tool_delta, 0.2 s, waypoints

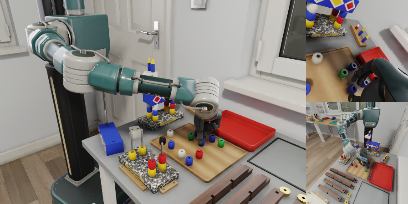R 154 420 645, 1 100 1, 35 -1 94, 24, tips 15 27 124, 24 66 126, 7 66 125, -10 40 66, -21 39 59. Camera 457, 0 41 91, 100 1 0

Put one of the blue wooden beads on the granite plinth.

R499500512500500500491t501504500i500494500m500495500r500500500l500500500
